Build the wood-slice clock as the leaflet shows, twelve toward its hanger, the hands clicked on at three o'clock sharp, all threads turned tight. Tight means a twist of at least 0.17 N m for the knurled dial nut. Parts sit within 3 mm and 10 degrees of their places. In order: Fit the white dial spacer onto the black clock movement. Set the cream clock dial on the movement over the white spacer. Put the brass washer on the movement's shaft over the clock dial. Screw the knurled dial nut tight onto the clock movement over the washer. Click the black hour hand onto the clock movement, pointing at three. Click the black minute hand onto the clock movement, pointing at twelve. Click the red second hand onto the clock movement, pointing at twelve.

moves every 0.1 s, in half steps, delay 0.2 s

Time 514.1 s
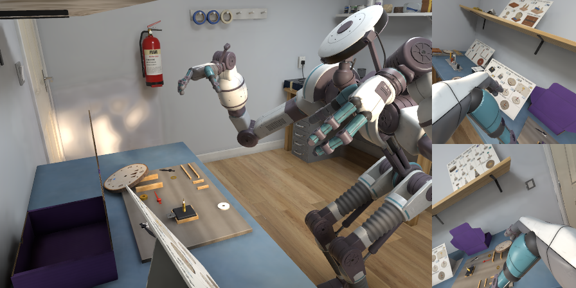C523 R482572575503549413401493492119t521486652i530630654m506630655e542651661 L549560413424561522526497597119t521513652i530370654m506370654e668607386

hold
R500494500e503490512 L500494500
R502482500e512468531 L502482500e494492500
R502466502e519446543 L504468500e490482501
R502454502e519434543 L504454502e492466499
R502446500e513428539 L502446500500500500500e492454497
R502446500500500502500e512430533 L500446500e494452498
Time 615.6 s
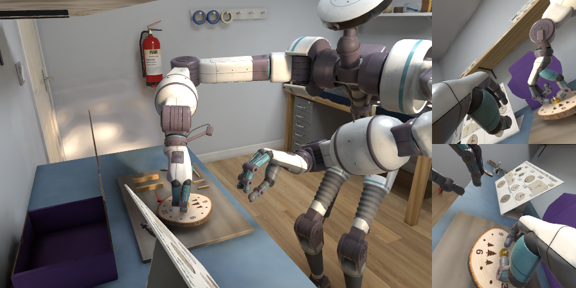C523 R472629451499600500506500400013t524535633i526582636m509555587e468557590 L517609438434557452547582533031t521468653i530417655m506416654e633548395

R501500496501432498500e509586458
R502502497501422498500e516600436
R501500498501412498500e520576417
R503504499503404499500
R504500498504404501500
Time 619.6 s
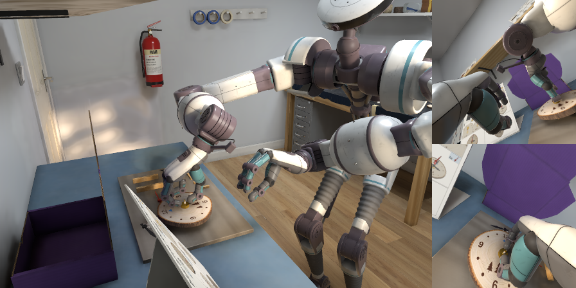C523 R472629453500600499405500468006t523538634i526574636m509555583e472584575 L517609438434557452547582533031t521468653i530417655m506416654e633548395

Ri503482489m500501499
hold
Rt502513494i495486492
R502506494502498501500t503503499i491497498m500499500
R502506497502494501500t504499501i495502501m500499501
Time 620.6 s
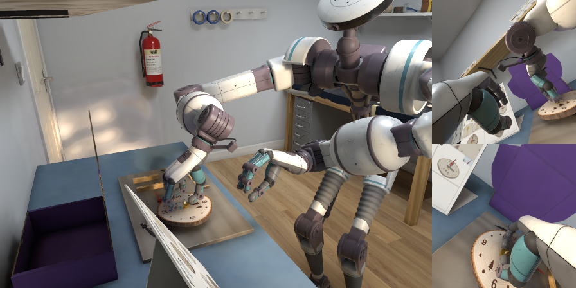C523 R473629452500600501412500452008t525537634i532575636m509555582e472584577 L517609438434557452547582533031t521468653i530417655m506416654e633548395

R497500501498412499500t499499500i496505500m500500507e495482554
R497500498498418499500t499501500m499500506e493470539
R498500496498426496500i497500499
R499498497498436496500m500500503
R498500499498450499500t500501499i498498499e499494502
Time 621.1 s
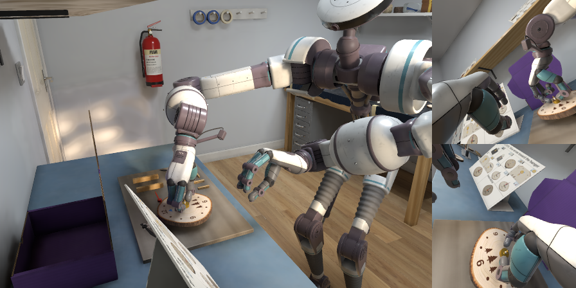C523 R472629452498600501465501406013t524534634i528582636m509554590e470578590 L517609438434557452547582533031t521468653i530417655m506416654e633548395

R497500501498468499500t500505500i500495500m500500501
R499500502499486497500
R500500500t500501500i500495500
Rt500497499i500495500
Rt500500499i500498499
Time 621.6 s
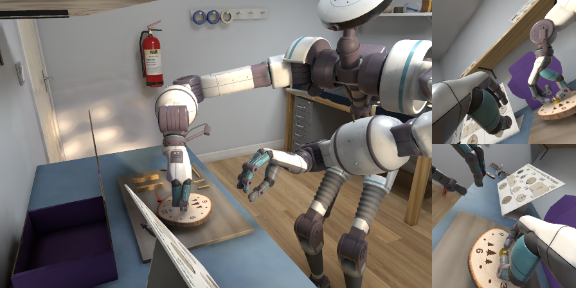C523 R472629451500600500504500400007t524538634i526577635m508554593e470576591 L517609438434557452547582533031t521468653i530417655m506416654e633548395

Rt502510495i502492495m500500497
Rt502519492i503485491m500499496
R501500503t503523489i504481489
Rm500500496
Rt503523489i504479488m500500496
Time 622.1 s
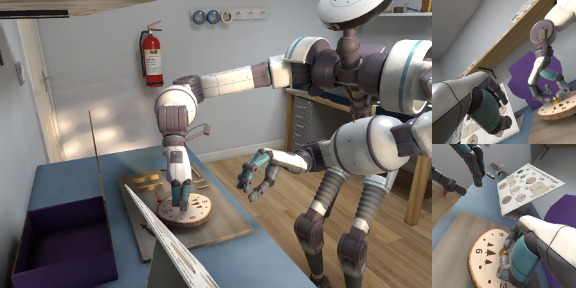C523 R472629451500600500504500400007t524537633i527575635m508554590e470576591 L517609438434557452547582533031t521468653i530417655m506416654e633548395

Rt502519492i503483491m500500496
R502502501500498500500t502515494i502486493m500500496
R502502501500500500500t503513494i502487493m500500496
R500502500500514500500t503515493i503485492m500500496
R499502502500530500500t503518492i503483491m500501497
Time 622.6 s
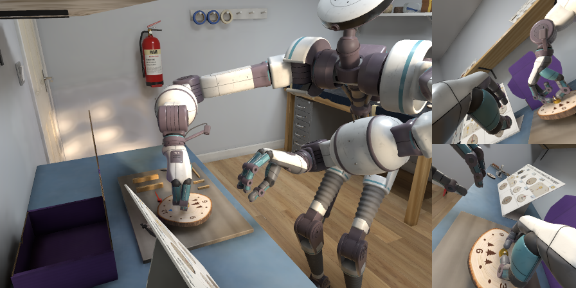C523 R472629451500600500504500400006t523538634i526576636m508554583e470576591 L517609438434557452547582533031t521468653i530417655m506416654e633548395

R501502503500550500500t503520490i503481489e504520508
R501502503500568500500t504522489i505479488m500502498
R501502503499570502500t504523488i505478487
R502502501499562502500
R502502501499552502500
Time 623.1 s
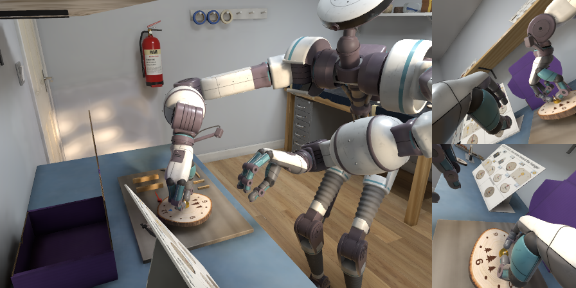C523 R472629452501600500463500407007t523538634i526576636m508555579e470579591 L517609438434557452547582533031t521468653i530417655m506416654e633548395

R502502501499542502500
R500502500502532501500
R500502500502522501500
R500502500502512501500
hold
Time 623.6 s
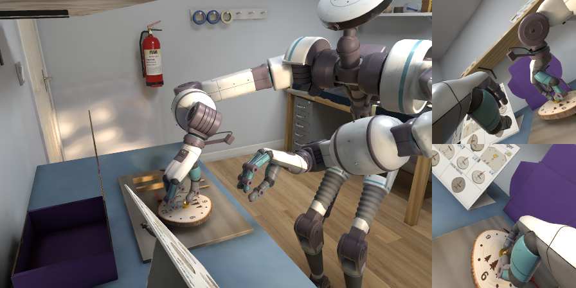C523 R472629452500600500429500430008t523538634i526575636m508556578e471582586 L517609438434557452547582533031t521468653i530417655m506416654e633548395

R500502500500502500500
hold
hold
R500502500500512500500
R502502501500528500500
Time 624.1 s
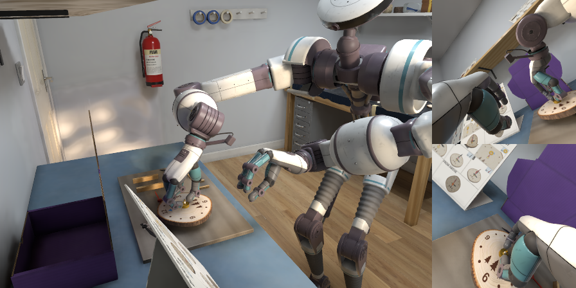C523 R472629452500600500426500433008t523538634i526575636m508556578e471583585 L517609438434557452547582533031t521468653i530417655m506416654e633548395

R502502501500550500500t504521490i504480489
R502502501502568501500t504523488i504478487e509514436
R503502499502572501500i504478487
R503502499502564501500t505523488e513510431
R503502499502552501500
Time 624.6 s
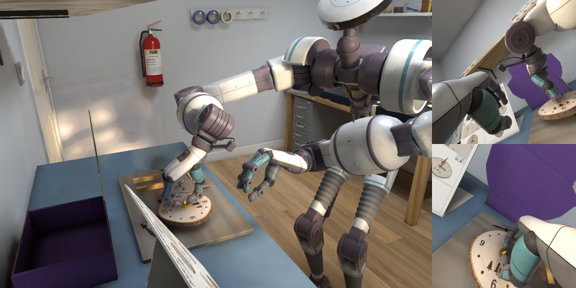C523 R472629453501600499405500469007t522538634i530575636m508556578e473585577 L517609438434557452547582533031t521468653i530417655m506416654e633548395

R503502499502542501500
R503502499502532501500e509502462
R501502498502522501500e503490473
R500502500502512501500
hold
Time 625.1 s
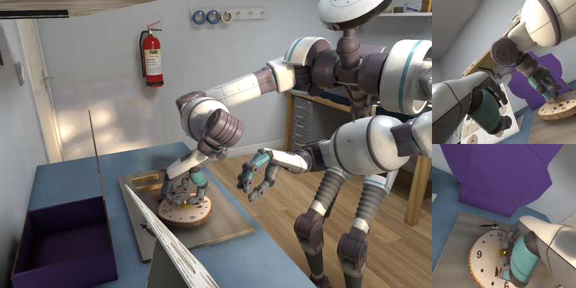C523 R473629453500600499400500509007t521538634i529575636m508556578e475588563 L517609438434557452547582533031t521468653i530417655m506416654e633548395

Rt508523488
hold
Rt508521489i502479487
R501502498t503510496i500490495e498490499
R501502498500498500500t498500500i501500500e494482501
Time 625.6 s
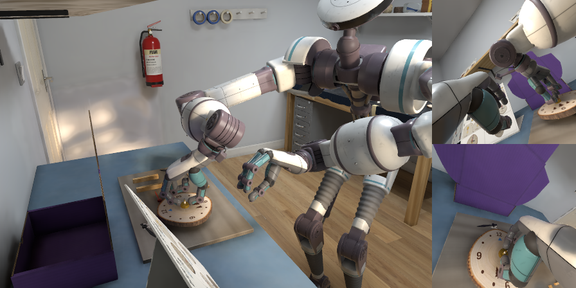C523 R473629453500600500401500513007t522538634i529575636m508556578e476587562 L517609438434557452547582533031t521468653i530417655m506416654e633548395

R501502498500488500500i501500500e490470508
R501502498501478498500t498499500i501501500
R500500500501452498500t499498500i500501500e485478548
R497502501500424500500t500497500i500502500
R497498501498410499500t500495500i500505500
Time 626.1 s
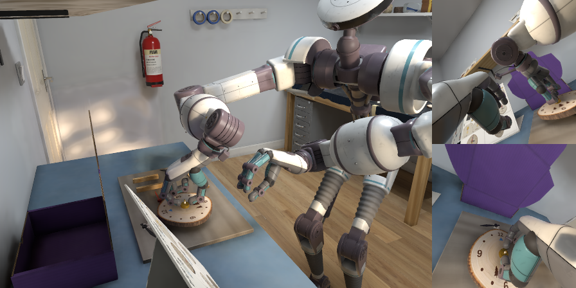C523 R473629453500600501400500500009t521537634i529576636m508556578e474582564 L517609438434557452547582533031t521468653i530417655m506416654e633548395

R499498502498406499500t501497500m500500502
R498498499498406499500t501500500i499503500m500499506
R497498498497408498500t502502499i498501499m500500507
R497498498497414498500i498500499m500500507
R498498499497422498500m500500507e498486539
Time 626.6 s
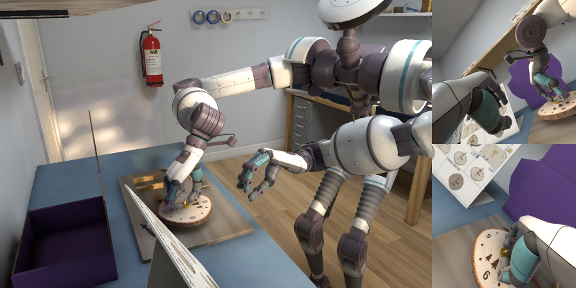C523 R473630452499600502428501431015t522533634i528581636m508555581e470578584 L517608438433557452547582533031t521468653i530417655m506416654e633548395

R498498499497428498500t501500500i499500500m500499506
R497496498498438496500m500499504
R497498498498452496500t501501500i500498500m500500503
R497498498497470498500t501505500i501495500
R498498499498488499500i500495500m500500501
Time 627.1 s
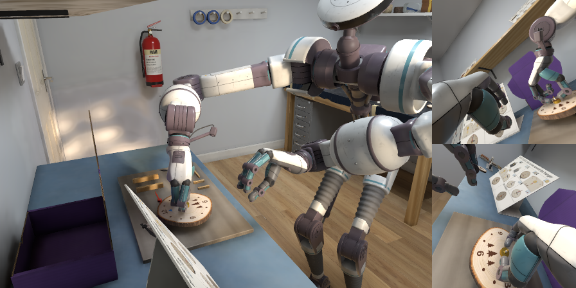C523 R472629452499600501495501400013t524535633i526581635m508554592e470576592 L517609438434557452547582533031t521468653i530417655m506416654e633548395

Ri500495500
Rt500497500i500499500
Rt501505497i502492496m500500498
Rt501512494i502487493m500499496
hold
Ri502487494m500500496
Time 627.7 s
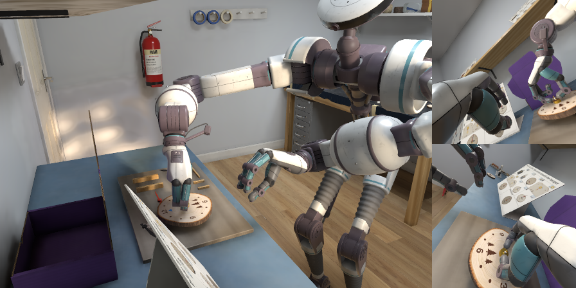C523 R472629452500600500504500400007t524537633i527576636m508554593e470576591 L517609438434557452547582533031t521468653i530417655m506416654e633548395

Rt501510496i502489495m500500496
Rm500500496
Rm500500496
R500502500m500500496
hold
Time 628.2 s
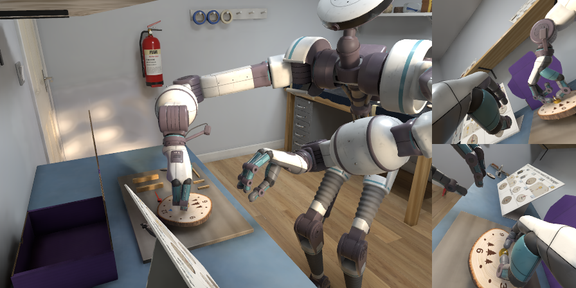C523 R472629452500600500504500400007t524538633i526576636m509554587e470576591 L517609438434557452547582533031t521468653i530417655m506416654e633548395

R500502500500502500500m500500496
R500502500500516500500m500501497
R500502500500534500500t501511495i502488494
R499502502500554500500t502514494i503486493m500502499e504522501
R499502502500568500500t502517492i503483491
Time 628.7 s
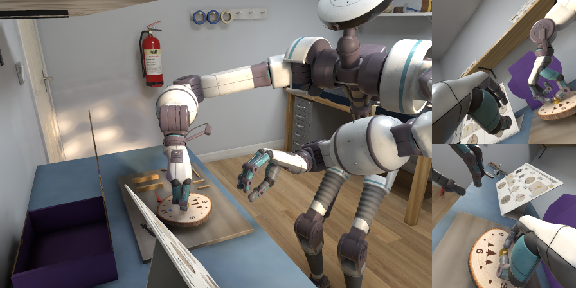C523 R472629452500600500499500400007t524538633i526576636m509554580e470576592 L517609438434557452547582533031t521468653i530417655m506416654e633548395

R501502503500568500500t503519491i504481490
R501502503499562502500t503520490i504480489
R500500500499550502500t504521490i504479488
R502502501502540501500t504521489
R502502501502530501500t506522489i501479487
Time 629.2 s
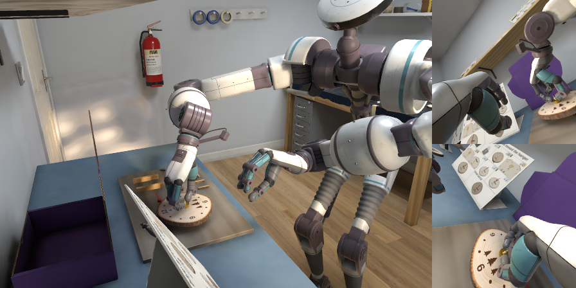C523 R472629452500600500445500416007t523538633i531576636m509556579e471581590 L517609438434557452547582533031t521468653i530417655m506416654e633548395

R500502500502520501500
R499502502502510501500
R500502500499504502500e499494497
hold
hold
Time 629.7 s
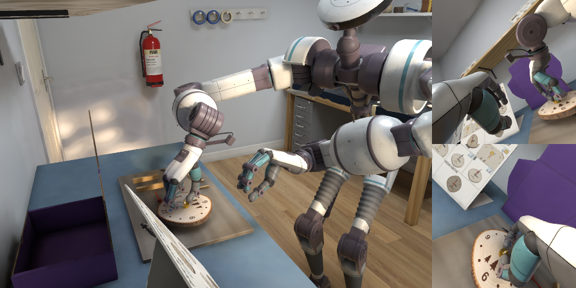C523 R472629452500600500427500432008t523538634i529576636m509556579e471583585 L517609438434557452547582533031t521468653i530417655m506416654e633548395

R500502500500516500500
R502502501501536498500
R502502501501556498500
R502502501500572500500e510512432
R502502501502570501500
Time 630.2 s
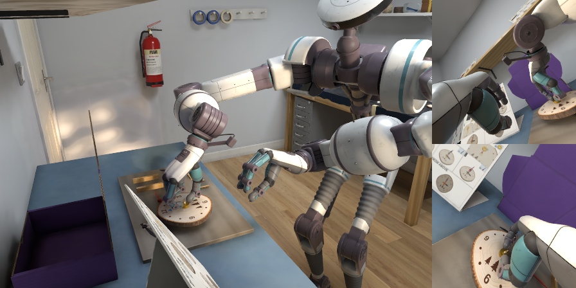C523 R472629452500600500418500443007t522538634i529576636m509556579e472583582 L517609438434557452547582533031t521468653i530417655m506416654e633548395

R502502501502560501500
R502502501502550501500t509522488
R502502501503540502500e511506452
R502502501503530502500e505494467
R500502500502520501500
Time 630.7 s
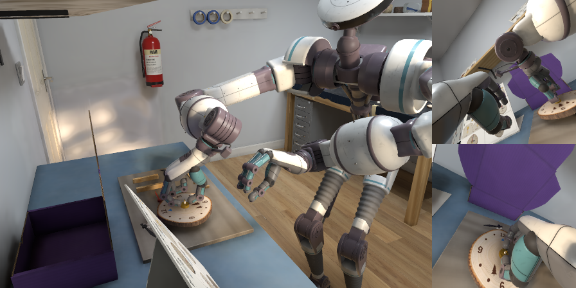C523 R473629453501600499400500497006t520538633i529575636m509556579e475587567 L517609438434557452547582533031t521468653i530417655m506416654e633548395

R500502500e501492488
R500502500500504500500
hold
hold
R501502498t505512495i500489494e498488496
